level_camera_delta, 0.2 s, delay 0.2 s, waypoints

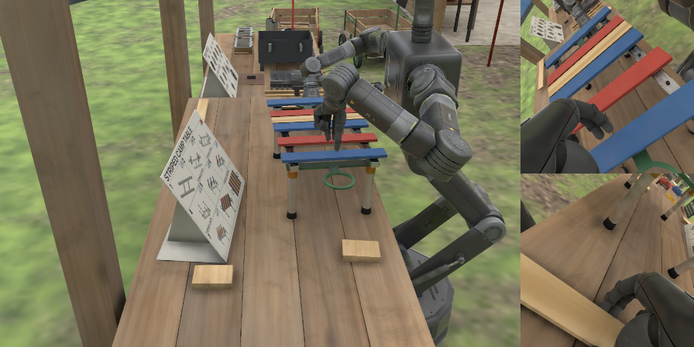R 211 895 1938, 0 100 -2, 1 -2 -100, 40, tips 15 19 124, 23 74 125, 7 74 125, -10 40 62, -21 39 56. L 195 649 1278, 0 99 -10, 8 -10 -99, 58, tips 15 -10 124, 24 -83 125, 6 -84 125, -10 -40 66, -22 -39 60. Base. Camera 1717, -1 51 86, 100 1 0

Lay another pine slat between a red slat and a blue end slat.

R500470500499501500486t501517497i499491498m500492498r500501495l500501497 L499500500501501500501t500500500i500499500m500500500r500500500l500500500 B500500500
